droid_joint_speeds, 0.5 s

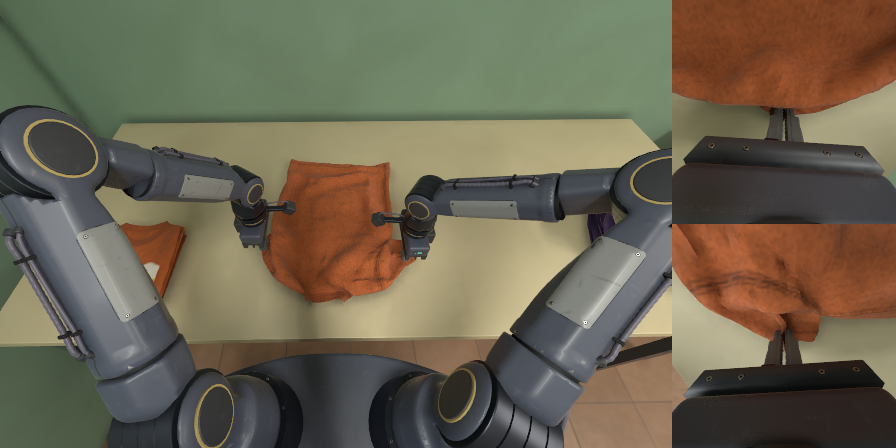R joints 28 45 42 112 -65 56 -36, 424 -179 15, 0 0 -100, 100 1 0, 4. L joints 5 40 9 106 -39 43 -56, 455 189 14, 0 0 -100, -100 0 0, 4. Torso joints 477. Base. Head 0 54. Camera 45 0 680, 58 0 -81, 0 -100 0

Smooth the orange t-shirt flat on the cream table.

[0.03, -0.06, 0.04, 0.02, 0.06, 0.01, -0.03, 1.00, 0.01, -0.07, 0.00, 0.02, 0.04, 0.03, 0.02, 0.97, 0.000, 0.000, 0.000, 0.000, 0.00, 0.00]
